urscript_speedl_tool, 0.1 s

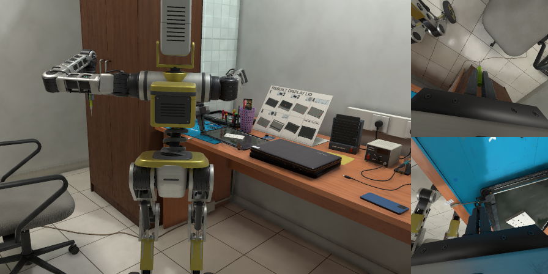R 3 517 1885, 20 95 -24, 79 -1 62, 4. L -573 346 1760, 0 100 -1, -91 1 41, 10. Base. Camera 1320, 1 29 96, 100 -4 0

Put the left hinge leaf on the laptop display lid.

speedl(in_tool([0.019, 0.003, 0.027, 0.00, 0.00, 0.00]), a=5) # right
rq_move(253) # right
speedl(in_tool([0.000, 0.000, 0.000, 0.00, 0.00, 0.00]), a=5) # left
rq_move(255) # left
set_base([0.000, 0.000, 0.00])
